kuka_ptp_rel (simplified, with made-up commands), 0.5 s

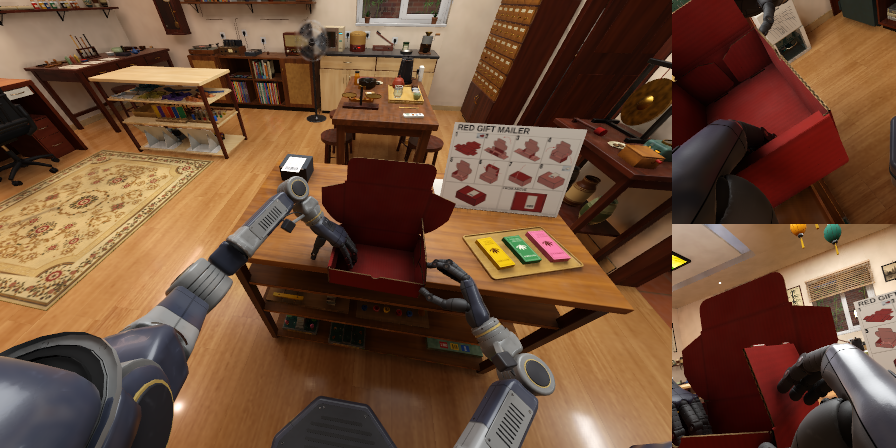R joints 66 -14 -25 103 92 -76 -45, 431 -174 903, 46 84 -30, 76 -20 62, 49, tips 15 17 124, 21 81 125, 4 82 125, -12 85 122, -27 83 111. L joints 22 57 -54 60 83 -94 -66, 502 79 837, -17 0 -98, 12 99 -3, 96, tips 16 12 123, 21 -105 124, 4 -108 125, -12 -107 121, -28 -105 102. Torso joints 530. Base. Camera 110 10 1393, 70 10 -71, 14 -99 0

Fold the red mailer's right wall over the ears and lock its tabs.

R: PTP_REL {A1 -3.93, A2 7.00, A3 -3.95, A4 -0.31, A5 -2.02, A6 -1.15, A7 -4.29}
R: GRIP(60.8)
R: SET_index({index_x 0.0, index_y 1.2, index_z 0.0})
L: PTP_REL {A1 -0.13, A2 0.05, A3 0.02, A4 -0.27, A5 0.00, A6 0.07, A7 -0.13}
L: GRIP(83.9)
L: SET_middle({middle_x 0.1, middle_y 1.3, middle_z -0.1})
